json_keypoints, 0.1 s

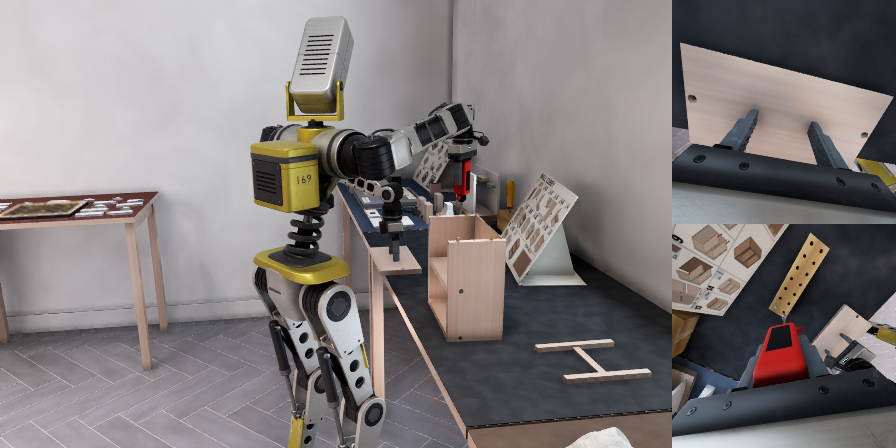R 583 -52 1069, 1 0 -100, -98 -20 -1, 42. L 399 76 828, 3 -2 -100, -56 -83 0, 70. Base. Camera -920 -1290 1432, 60 76 -25, 78 -63 -3
{"right": {"points": [582.4, -52.9, 1189.0, 613.4, -46.0, 1069.3, 552.9, -58.6, 1068.8]}, "left": {"points": [395.8, 78.0, 948.1, 373.6, 38.8, 828.1, 424.3, 113.2, 828.2]}, "base": [0.0, 0.0, 0.000]}

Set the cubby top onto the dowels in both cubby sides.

{"right": {"points": [582.9, -52.2, 1190.0, 609.0, -46.4, 1070.2, 558.2, -57.1, 1069.9]}, "left": {"points": [372.7, 89.6, 936.2, 347.5, 52.0, 816.2, 398.4, 126.5, 816.1]}, "base": [0.2, 0.0, 0.000]}
